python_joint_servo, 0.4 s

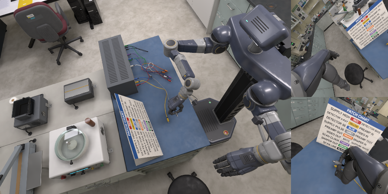R joints 10 92 -88 100 54 -79 98, 469 89 1006, 0 26 -97, 100 0 0, 0, tips 18 35 106, 19 56 107, 6 45 63, -10 43 56, -22 42 50. L joints 81 98 -30 86 90 -113 9, 377 433 1260, 0 0 -100, -100 0 0, 96, tips 15 12 123, 21 -106 124, 4 -106 125, -13 -107 122, -28 -104 102. Torso joints 565. Base. Camera 639 438 1994, -2 -47 -88, -96 26 -12
right.servo_j([0.170, 1.608, -1.538, 1.741, 0.947, -1.380, 1.713])
right.gripper.move(0.000)
right.move_thumb(0.018, 0.035, 0.106)
right.move_index(0.019, 0.056, 0.107)
right.move_middle(0.006, 0.045, 0.063)
right.move_ring(-0.010, 0.043, 0.056)
right.move_little(-0.022, 0.042, 0.050)
left.servo_j([1.417, 1.716, -0.530, 1.507, 1.569, -1.975, 0.151])
left.gripper.move(0.096)
left.move_thumb(0.015, 0.012, 0.123)
left.move_index(0.021, -0.106, 0.124)
left.move_middle(0.004, -0.106, 0.125)
left.move_ring(-0.013, -0.107, 0.122)
left.move_little(-0.028, -0.104, 0.102)
torso.move(0.565)
base.move(0.000, 0.000, 0.000)

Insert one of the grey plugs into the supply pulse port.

right.servo_j([0.136, 1.676, -1.447, 1.704, 1.034, -1.451, 1.669])
right.move_thumb(0.020, 0.052, 0.096)
right.move_index(0.022, 0.041, 0.098)
right.move_ring(-0.011, 0.043, 0.056)
left.servo_j([1.414, 1.722, -0.528, 1.501, 1.571, -1.977, 0.151])
torso.move(0.563)
